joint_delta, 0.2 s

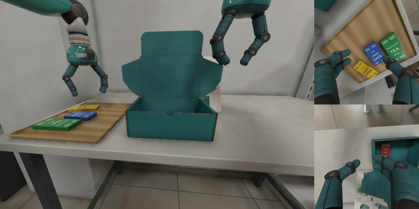R joints 113 60 -71 93 104 -98 -29, 512 -150 215, 0 1 -100, 1 100 1, 30, tips 0 -24 146, 12 23 146, -12 23 147. L joints 109 66 -90 75 104 -81 -9, 595 295 115, 2 0 -100, -76 65 -2, 75, tips 0 46 146, 12 -45 147, -12 -46 146. Torso joints 433. Base. Head 5 18. Camera 196 9 194, 95 9 -30, 9 -100 0

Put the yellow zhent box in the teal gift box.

R503501501501501498501500t500500500i500501500m500501500 L499484483423508505587501t500500500i500499500m500500500 T499
